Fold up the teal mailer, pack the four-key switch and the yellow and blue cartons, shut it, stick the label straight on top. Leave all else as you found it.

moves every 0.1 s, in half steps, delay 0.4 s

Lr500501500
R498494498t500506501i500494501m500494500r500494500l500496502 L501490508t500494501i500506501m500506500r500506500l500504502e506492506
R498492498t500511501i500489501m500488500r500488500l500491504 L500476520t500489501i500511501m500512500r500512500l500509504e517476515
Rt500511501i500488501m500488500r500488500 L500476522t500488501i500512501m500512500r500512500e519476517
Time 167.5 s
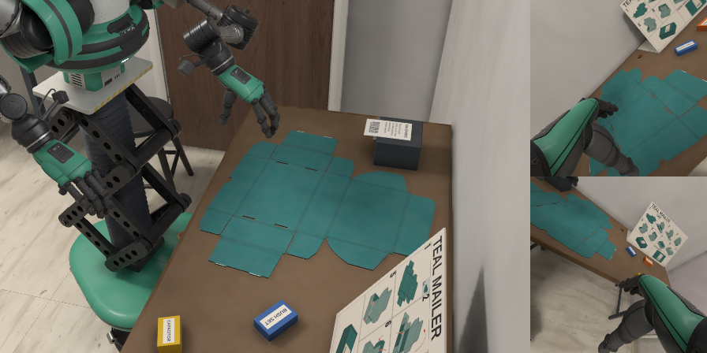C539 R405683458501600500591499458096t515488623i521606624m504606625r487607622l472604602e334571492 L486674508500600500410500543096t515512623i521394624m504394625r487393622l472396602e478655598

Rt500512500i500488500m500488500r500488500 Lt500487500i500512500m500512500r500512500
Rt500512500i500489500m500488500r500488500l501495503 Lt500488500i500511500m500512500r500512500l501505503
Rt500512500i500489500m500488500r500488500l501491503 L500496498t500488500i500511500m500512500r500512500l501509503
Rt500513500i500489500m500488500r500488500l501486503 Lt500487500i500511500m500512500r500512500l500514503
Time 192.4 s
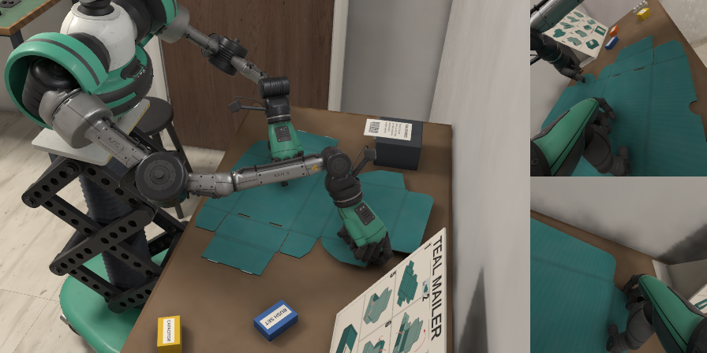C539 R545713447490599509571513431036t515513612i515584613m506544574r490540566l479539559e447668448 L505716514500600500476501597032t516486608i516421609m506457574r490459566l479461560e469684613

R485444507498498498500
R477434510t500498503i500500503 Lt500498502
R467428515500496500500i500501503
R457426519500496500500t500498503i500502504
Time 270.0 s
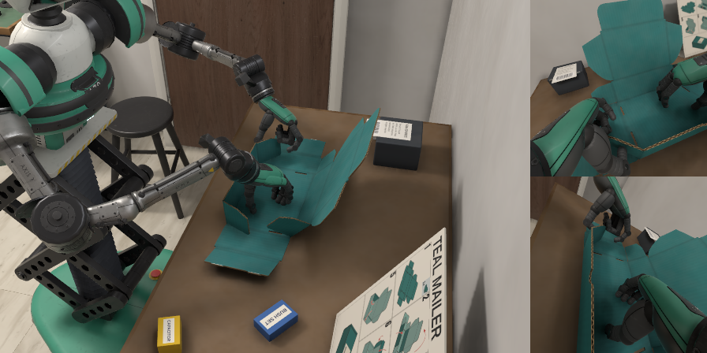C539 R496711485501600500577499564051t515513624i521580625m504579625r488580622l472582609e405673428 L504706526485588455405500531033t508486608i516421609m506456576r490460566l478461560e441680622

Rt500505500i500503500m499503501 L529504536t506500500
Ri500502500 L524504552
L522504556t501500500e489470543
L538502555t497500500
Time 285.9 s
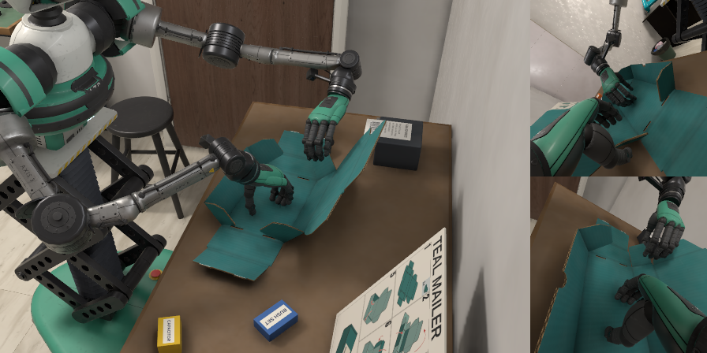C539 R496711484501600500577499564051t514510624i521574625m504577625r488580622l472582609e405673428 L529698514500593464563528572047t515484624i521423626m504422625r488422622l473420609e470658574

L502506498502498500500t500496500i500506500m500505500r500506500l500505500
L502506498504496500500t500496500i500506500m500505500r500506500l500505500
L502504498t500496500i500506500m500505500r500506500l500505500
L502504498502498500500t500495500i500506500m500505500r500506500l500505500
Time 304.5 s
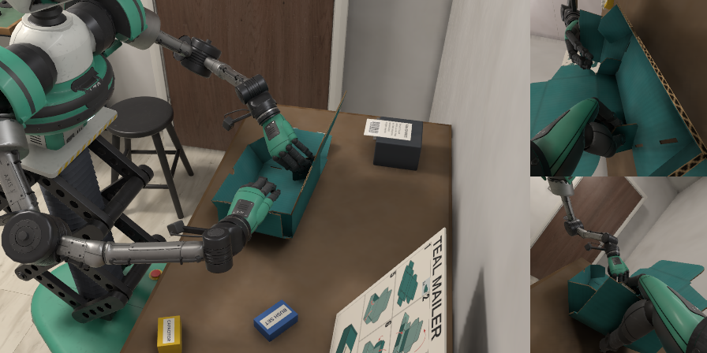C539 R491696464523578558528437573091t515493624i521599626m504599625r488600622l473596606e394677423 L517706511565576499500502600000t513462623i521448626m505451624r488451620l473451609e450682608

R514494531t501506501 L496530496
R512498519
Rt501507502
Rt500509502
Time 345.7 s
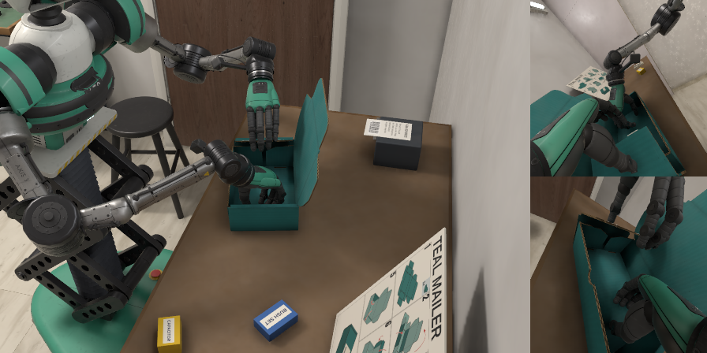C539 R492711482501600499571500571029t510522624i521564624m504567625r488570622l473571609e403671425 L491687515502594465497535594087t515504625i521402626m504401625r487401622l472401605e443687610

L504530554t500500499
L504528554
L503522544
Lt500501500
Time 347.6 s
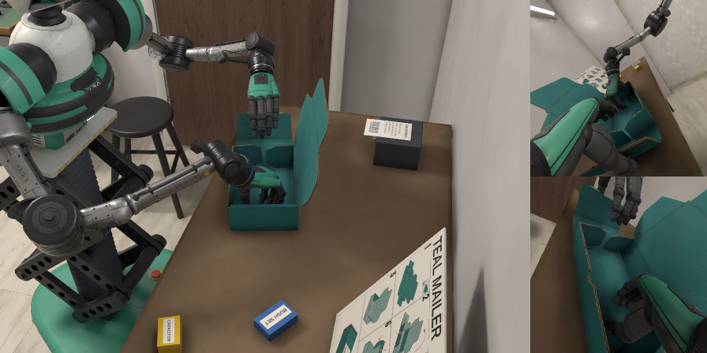C539 R492711482501600499571500571029t510522624i521564624m504567625r488570622l473571609e403671425 L491693537502592462496538592086t515503624i521403626m504402625r488402622l472402605e430686624

L505484538494496500500t500497500i500501500m500501500r500504500l500506500
L505494544494498500500t500495500i500502500m500501500r500504500l500505499
L504502548494498500500t500501500i500502500m500502500r500502500l500498499
L502506550494498500500t500497500i500505500m500505500l500503500
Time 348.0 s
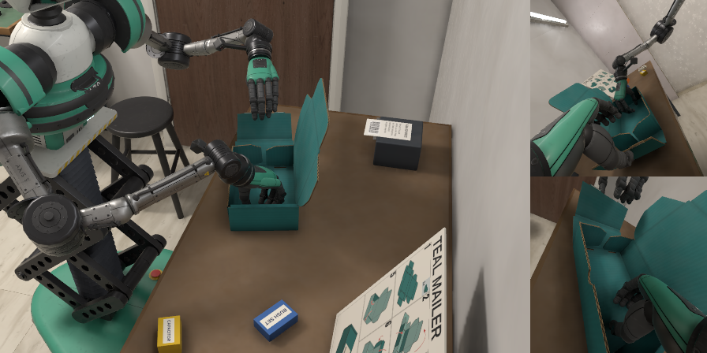C539 R492711482501600499571500571029t510522624i521564624m504567625r488570622l473571609e403671425 L491684543503590456494544590055t515488624i521418626m504418625r488418622l472414610e427685627

L504508550496498500500t500499500i500501500m499500500
L503514542496498500500t500494500i500502500m500501500
L504524532496498500500t500499500i500502500m500502500
L504536522496500500500t500498500i500503500m500502500
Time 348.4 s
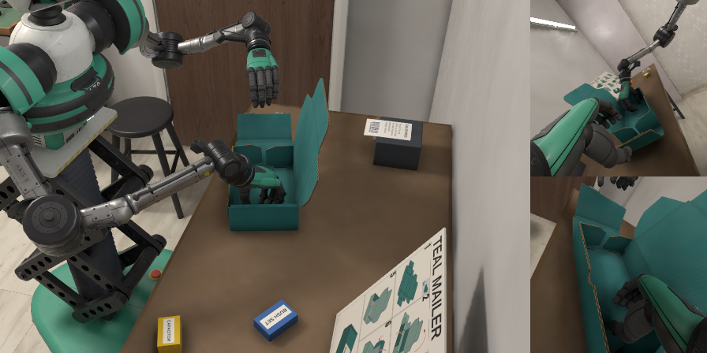C539 R492711482501600499571500571029t510522624i521564624m504567625r488570622l473571609e403671425 L491683553505588452492548587049t515485624i521421626m504421625r488422622l472417609e421686629

L503544512494500500500t500502500i500501500m500502500
L502550506494500500500t500501500
L504550498494500500500
L506534473492502501500
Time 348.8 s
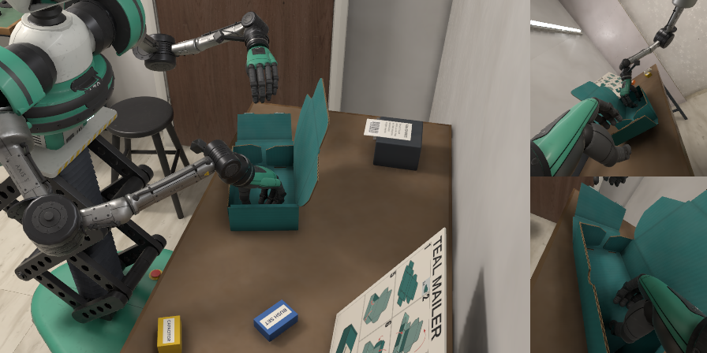C539 R492711482501600499571500571029t510522624i521564624m504567625r488570622l473571609e403671425 L491688560506586449491551585044t515482624i521423626m504423625r488422622l472420609e416688629

L506516449492504501500
L505504439490508499500
L505500437488508499500
L505496437488510499500m500499500
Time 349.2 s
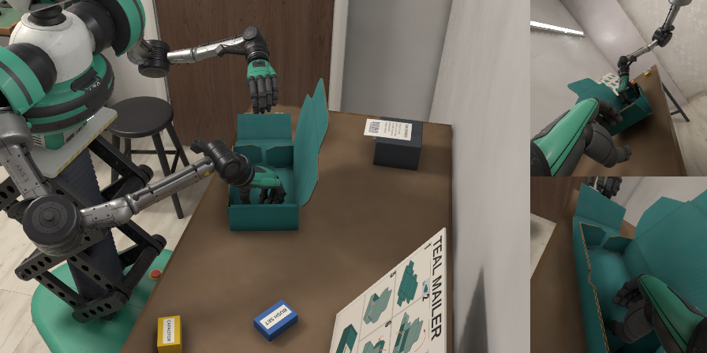C539 R492711482501600499571500571029t510522624i521564624m504567625r488570622l473571609e403671425 L491697559505583444492556582045t515483624i521423626m504423625r488422622l472421609e413692625

L505492439488510501500
L507492439488506501500
L505496439490504499500
L504500442492502499500
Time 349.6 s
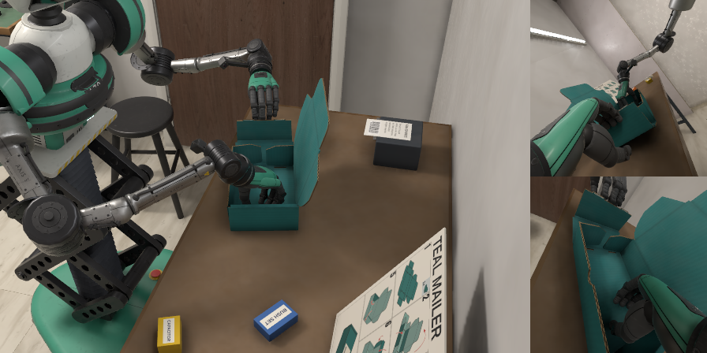C539 R492711482501600499571500571029t510522624i521564624m504567625r488570622l473571609e403671425 L491696546502578437497563578044t515483624i521424626m504423625r488422622l472421609e417695619

L504502446
L504506448
L504508454504500500500
L506508467516500501500
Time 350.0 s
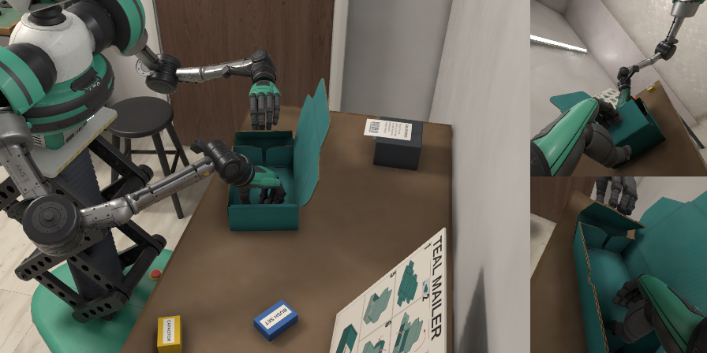C539 R492711482501600499571500571029t510522624i521564624m504567625r488570622l473571609e403671425 L492694533500573431501569573045t515483624i521423626m504423625r488422622l472421609e421698612

L507506481530500500500
L507506489536498501500m500500501
L509508489536498501500
L509508489536500499500
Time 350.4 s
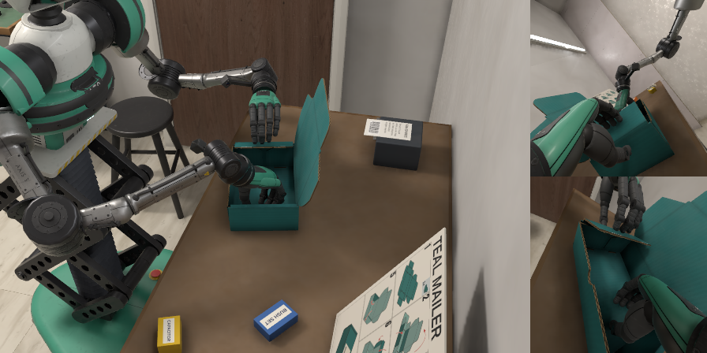C539 R492711482501600499571500571029t510522624i521564624m504567625r488570622l473571609e403671425 L492695523500576435501565576045t515483624i521423626m504423625r488422622l472421609e425698609

L509510489536500499500
L511510491536500501500
L511512491536500501500
L511512491534500499500
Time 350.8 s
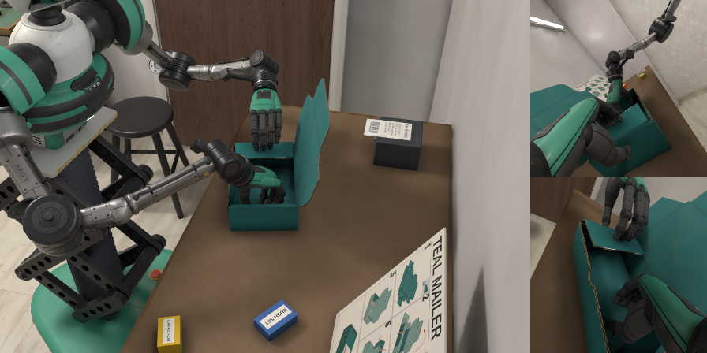C539 R492711482501600499571500571029t510522624i521564624m504567625r488570622l473571609e403671425 L493697522500590457500543590045t515483624i521423626m504423625r488422622l472421609e434693611

L512512493532500500500t500497500i500504500m500501500r500503500l500502500
L512514495530500500500i500502500r500507500l500507500
L512516497526500500500t500494499i500503499m500502499
L512518499520500500500
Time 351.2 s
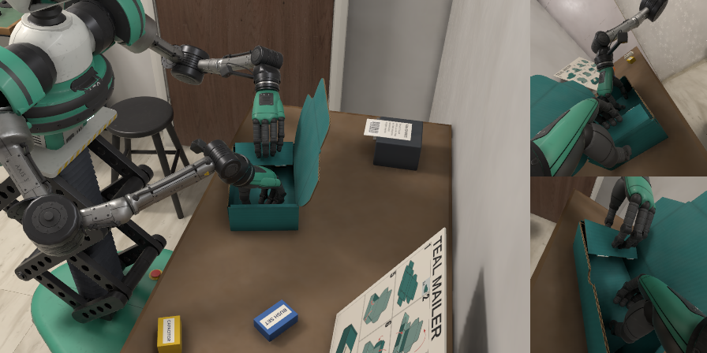C539 R492711482501600499571500571029t510522624i521564624m504567625r488570622l473571609e403671425 L494699521500598482500518598045t515483624i521423626m504423626r488422622l472421609e444687609

L512520501514500501500t500495499i500503499m500503499r500503500l500503500
L510522503508500499500t500497500i500503500
L510522505502500500500m500502500r500501500
L509520507496500500500t500498500m500502500
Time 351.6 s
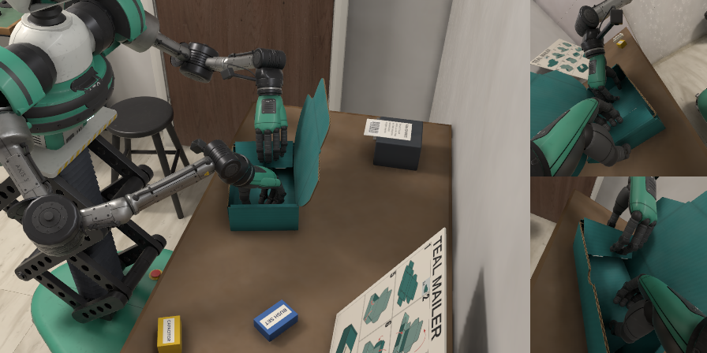C539 R492711482501600499571500571029t510522624i521564624m504567625r488570622l473571609e403671425 L496702521500600501500499600038t515479624i521426625m504424625r488429622l472427609e450684604

L509518507492498501500t500498500i500502500r500501500l500502500
Rt505505500 L506512506494498500500t500498500i500502500m500502500
Lt500498500i500503500
Lt500498500m500502500l500502500
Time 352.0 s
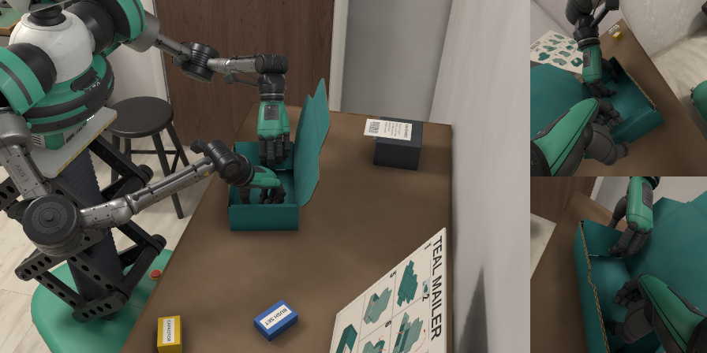C539 R492711482501600499571500571029t510522624i521564624m504567625r488570622l473571609e403671425 L497706522500600503500497600033t515476624i521428625m504427625r488430622l472429609e450684604

Lt500498500i499503500
Lt500497499i499504499m500502500
L504508504m500502500
L505512508t500497500i500504500m500503500l501501500
L505514512i500504500
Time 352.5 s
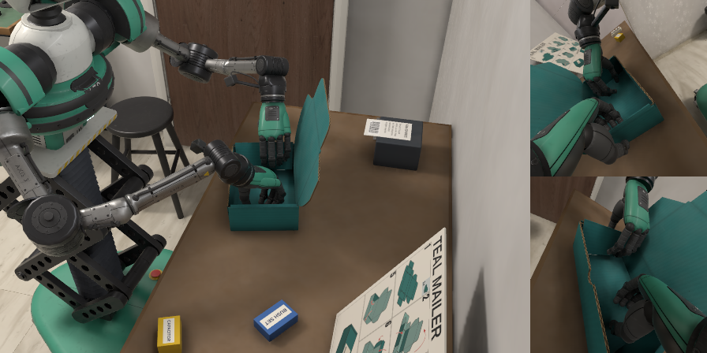C539 R492711482501600499571500571029t510522624i521564624m504567625r488570622l473571609e403671425 L498707523500600500500500600029t516473624i521429625m504429625r488431622l472432609e448685606

L505516512t500499500
L505514510500500502500
Lt500499499i500504499r500501500
Lt500498499i500505499
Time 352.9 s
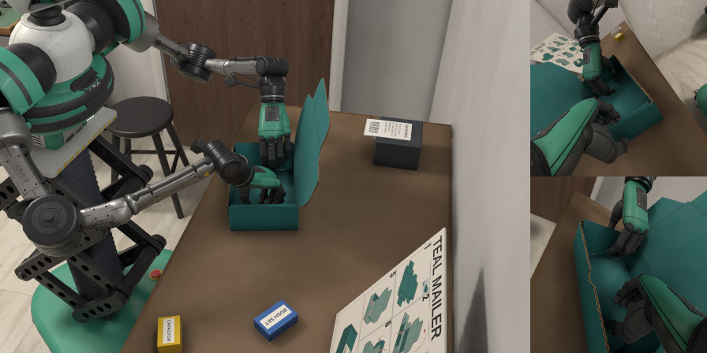C539 R491711482501600499571500571029t510522624i521565624m504568625r488570622l473571609e403671425 L498708523501600500500500600025t516470623i521430625m504430625r488431622l473433609e448685606

Lt500497499m500503499
Lt500496499i500506499r500502500
Lt500495499i499507498m500504499l500501500
Lt500495499i499508499
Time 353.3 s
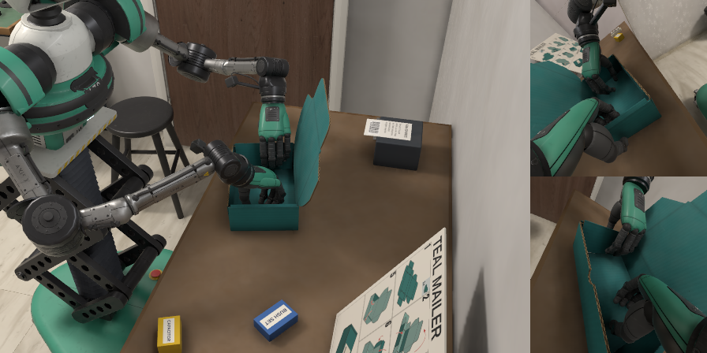C539 R491711482501600499571500571029t510522624i521565624m504568625r488570622l473571609e403671425 L498708524500600499500501600023t516468623i521431625m504430625r488431622l473433609e447685607

Lt500495499i499508499m500504500r500502499l500502500
Lt500494498i500509498m500505499r500502499
Lt501492498i500510498m500506499l500502500
Lt501491498i500511498
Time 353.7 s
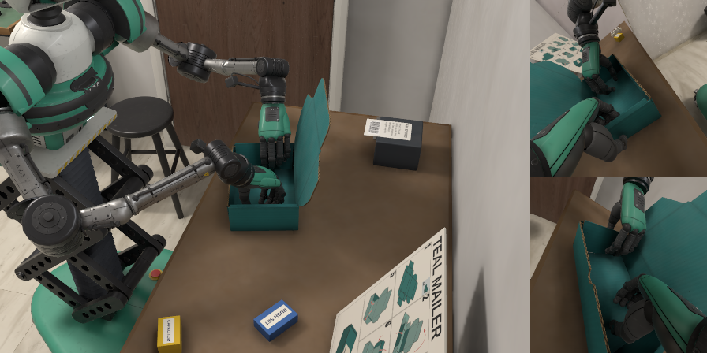C539 R491711482501600499570500571029t510522624i521565624m504568625r488570622l473571609e403671425 L498708524500600499500501600018t516465622i521432625m504431624r488432622l473434609e447685607

Lt501491497i500511497
Lt501489497i499512497m500506499l500502500
Lt501488495i499513496m500507498
Lt501487495i499513496m500508498r500501500
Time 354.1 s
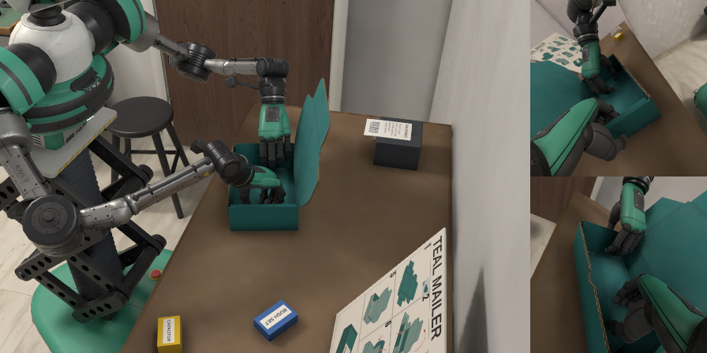C539 R492711482501600499570500571029t510522624i521564624m504568625r488570622l473571609e403671425 L498709524500600499500501600015t516463622i521434625m504433625r488433621l473436609e447685607

Lt502486495i500514496l500502499
Lt502485494r500502500
Lt502484494i500515496m501508498
Lt502483493i499515495m501508497r500502500
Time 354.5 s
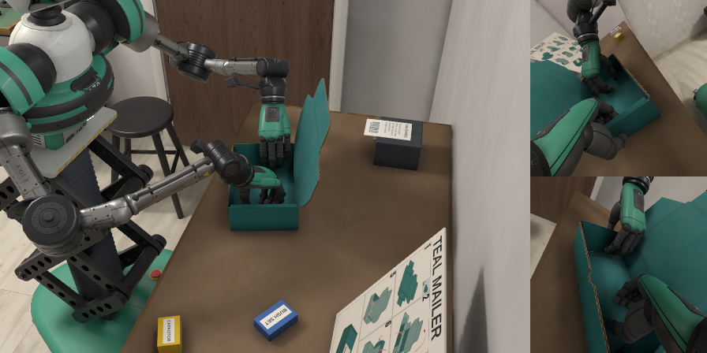C539 R492711482501600499570500571029t510522624i521564624m504568625r488570622l473571609e403671425 L498709524500600500500500600012t516462622i521435625m504434625r488433621l472437610e447685607

Lt502481492i499516495m500509497r500502500
hold
Lt502479491i499517494r500503499
Lt502478490i499517494m501510496
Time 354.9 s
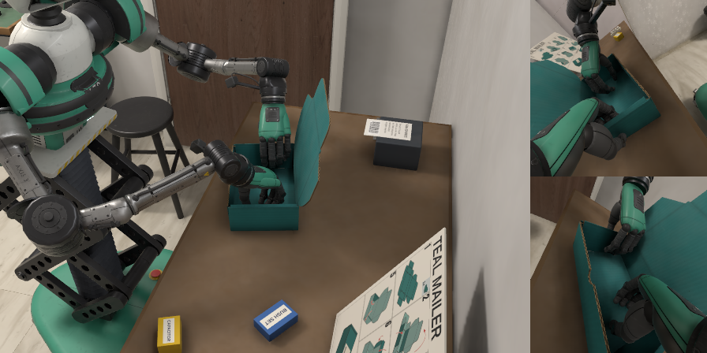C539 R492711482501600499570500571029t510522624i521564624m504568625r488570622l473571609e403671425 L498709524500600500500500600011t516461622i522436625m504435625r488435621l472438609e447685607

L504504504t503477489i499518493
L505504510
L505504514t503477489i499519493m500511496
L505502516
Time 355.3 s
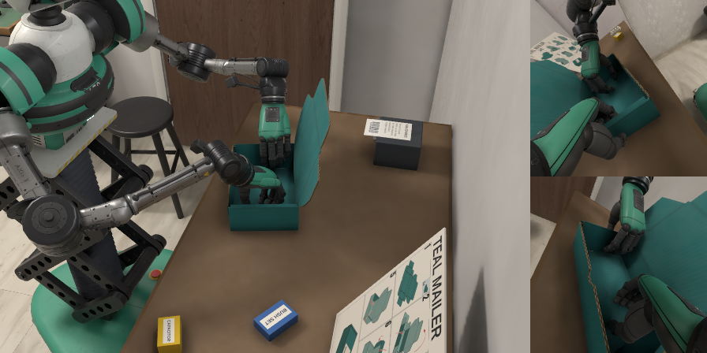C539 R492711482501600499571500571029t510522624i521564624m504568625r488570622l473571609e403671425 L498709525500600500500500600009t516461622i521437625m504436625r487436621l472438609e447685607

L505502514
Lt502481491i498520492r500503499
hold
hold
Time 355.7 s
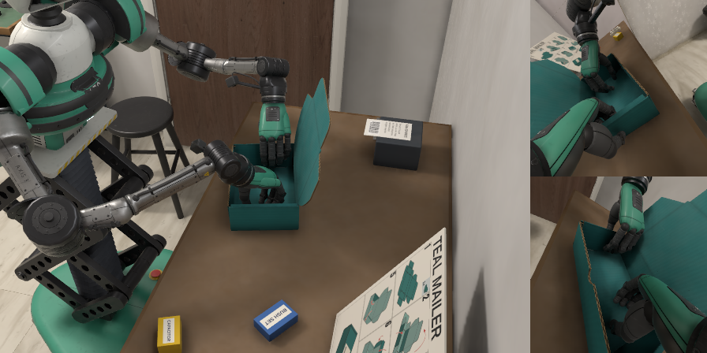C539 R492711483501600500570499571028t511524624i521566625m504568625r488570622l473571609e403671425 L498709526500600500500500600006t516457620i522437625m504436625r487436621l473437609e447685608

L504502500
L504502496
L503502492
L503502490
L503502490
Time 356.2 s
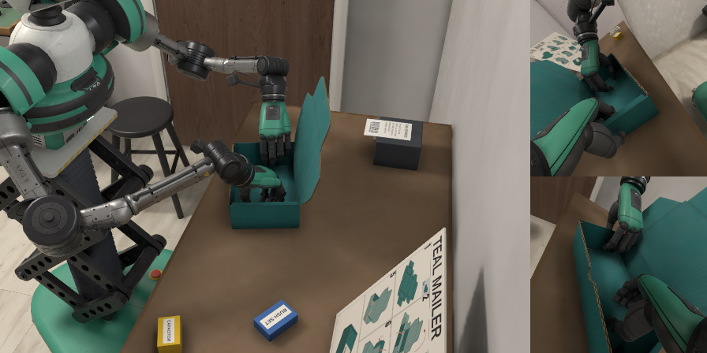C539 R492711483502600500570499571027t512526623i521567625m504568625r488570622l473571609e403671425 L498709527500600500500500600006t516457621i522437625m504437625r487436621l473437609e446685609

Rt503501500 Lt502478489i498517493
hold
hold
hold
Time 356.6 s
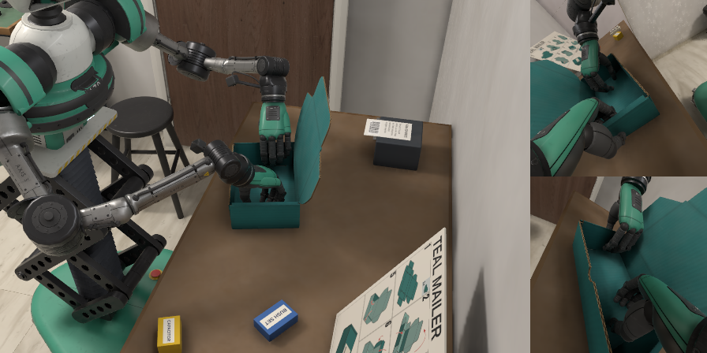C539 R492711483502600500570499571027t512525624i521567625m504568625r488570622l473571609e403671425 L498709526500600500500500600006t516460621i522439625m504438625r487438620l473438609e447685608

Rt504502500
Rt504503500i500501500m500501500
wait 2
Rt504505500i500499500m500499500
Rt504508499i500497500
Rt504509499
Rt504508499m500498500r500497500l500497500
R498502496t505517496i500492499m500496499r500496500
R498462496t506528491i500486497m500493498
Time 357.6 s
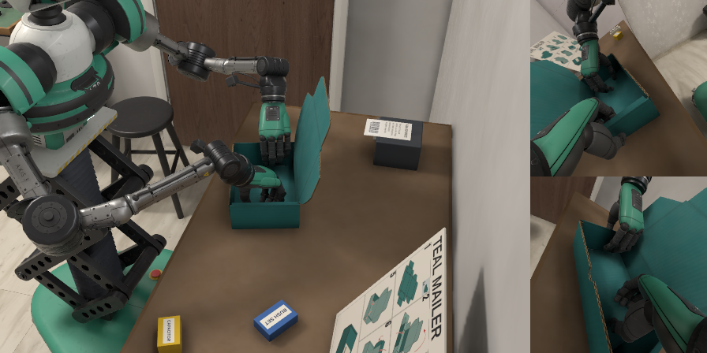C539 R492711483502600500571499571026t512526623i521567624m504567625r488570622l473571609e403671425 L498709526500600500500500600006t515460621i519439625m504439625r487438620l473438609e447685608

R500424498502502502500t504526490i500485496m500492498
R496410502502506502500t501513495i500491497 Lt503478490m501509495r500501501
R490428507504512504500t498480507i500508502m500505502
R487450511507518508500i500508502
R483470513509524509500e497488492 Lt503479490r500503499
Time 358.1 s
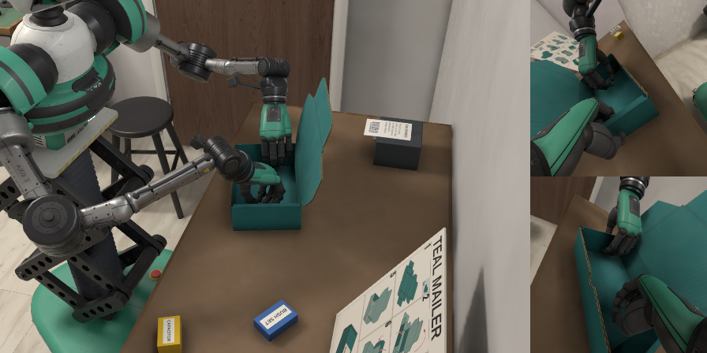C539 R491704482500600500571500570000t517549617i521557623m504561623r488566622l473568609e404669424 L498709525500600500500500600005t515459621i519439625m504439625r487438620l473438609e447685607

R487486509506518506500i500503501
R494496502502508502500
hold
hold
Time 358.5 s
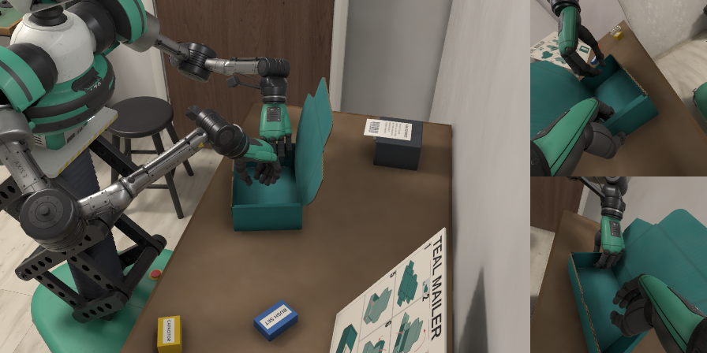C539 R488692485496600505579500561019t515531624i521565625m504565625r488566622l473568609e404665422 L498709525500600500500500600005t515458621i519439625m504438625r487438621l473438609e447685608

R496498506502508504500
R491494511506516506500 L500504500
R483490513509524507500
R479490514511530509500
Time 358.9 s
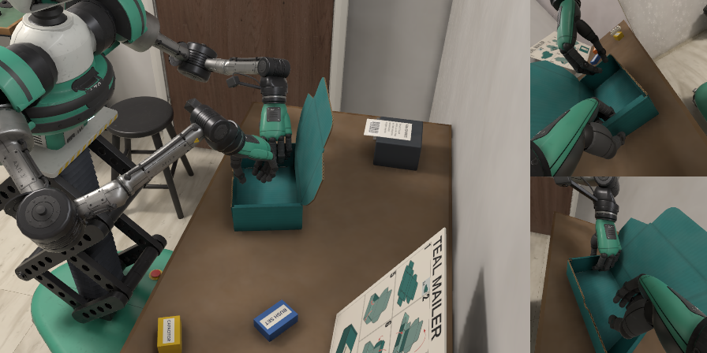C539 R488691485495600506581500558022t515529624i521566625m504566625r488566622l473568609e404665422 L498709525500600500500500600005t515458621i519439625m504439624r487438621l473438609e447685608

R477488516511532511500
R477486516511532511500
R477486516511532511500
R477488518511530511500
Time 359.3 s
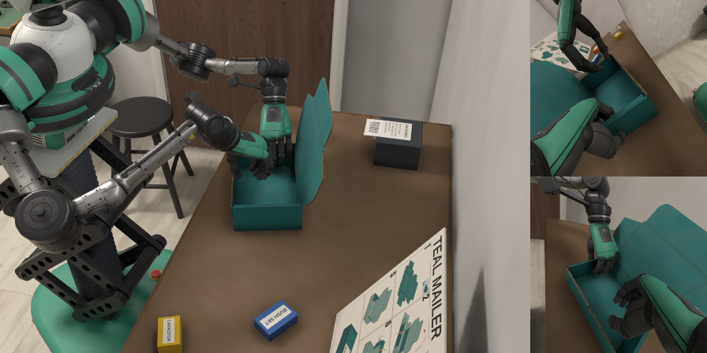C539 R484689488492599514590501544022t515529624i521566625m504566625r488566622l473568609e403665421 L498709525500600500500500600005t515458621i519439625m504439624r487439621l473438609e447685608

R480492526511526509500
R483498537509522509500
R489512559504514506500
R496522575 Lt502480491i501518493m500510495
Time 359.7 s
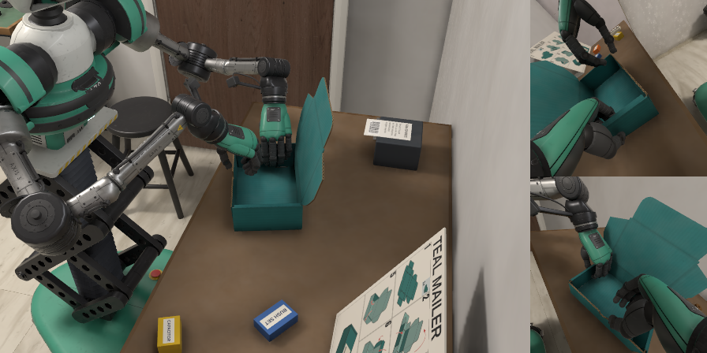C539 R479686492488596524597506522022t515529624i521566625m504566625r488566622l473568609e401666421 L498709525500600500500500600005t515458621i519439625m504439624r487439621l473438609e447685608

R498516554500502500500
R500506520
hold
hold
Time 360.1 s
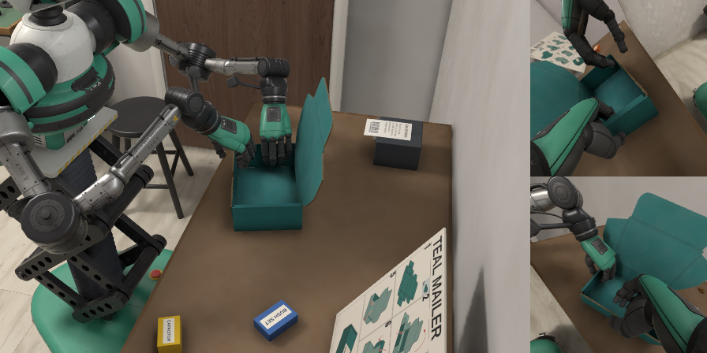C539 R476688504487595530599510511022t515529624i521566625m504566625r488566622l473568609e406669426 L498709525500600500500500600005t515458621i520439625m504439624r487439621l473438609e447685608

R503524512500498500500
R506548526e503514514
R506556528500498500500
R506552524
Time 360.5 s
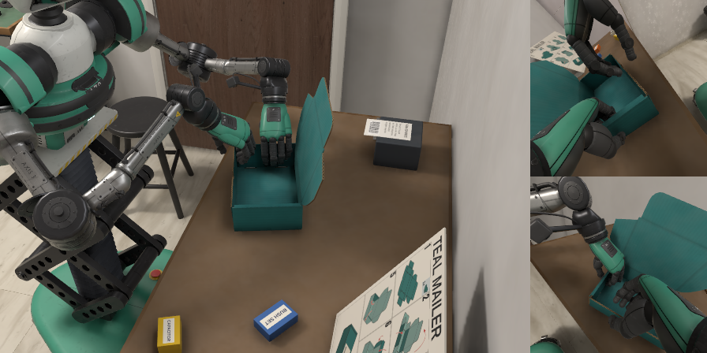C539 R476689506487595530599510511022t515529624i521566625m504566625r488566622l473568609e407670427 L498709525500600500500500600004t515458621i521439625m503439624r487439621l473438609e447685608

R503548518
R503544514
R501536516
R501526518
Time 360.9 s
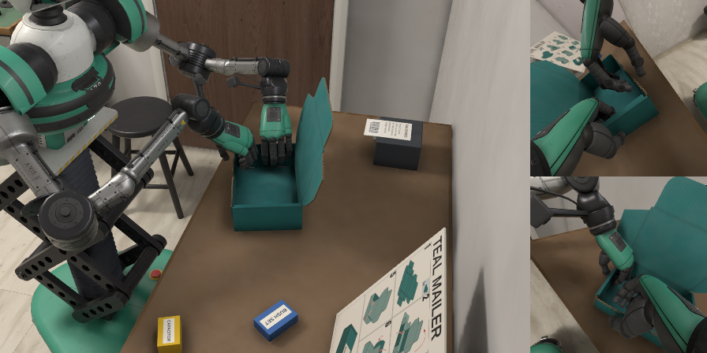C539 R478700512487595530599510512022t515529624i521566625m504566625r488566622l473568609e407674431 L498709525500600500500500600004t515458621i521439625m503439624r487439621l473438609e447685608

R501518518
R499510518
R499510512
R500514504
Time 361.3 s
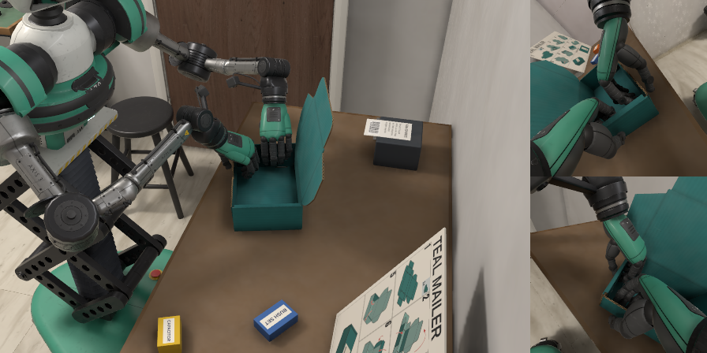C539 R478708515487595530599510512022t515529624i521566625m504566625r488566622l473568609e407677433 L498709525500600500500500600004t515458621i521439625m503439624r487439621l473438609e447685608

R498518502
R498522502
R496522502r499502501
Rr499504502
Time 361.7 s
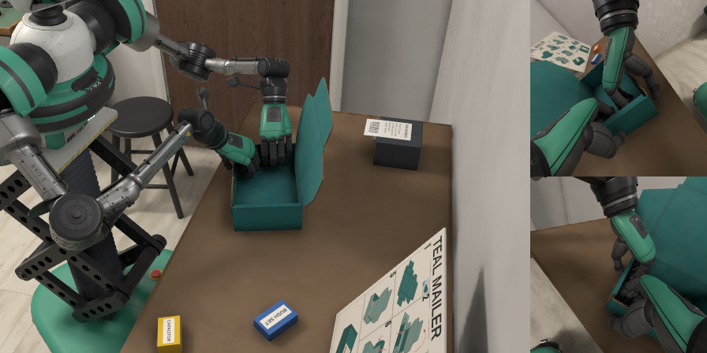C539 R479710518487595530599509512021t515529624i521564625m504566625r488565621l473568609e407678435 L498709525500600500500500600004t515458621i521440625m503439624r487439621l473438609e447685608

Ri500503501m500501501
Rm500501502r499505503
Ri501504501m500502502 Lt502486494i499512496m501507497
Ri501504501r499506504 L500502498t501495498i500504499m500502499r500501500
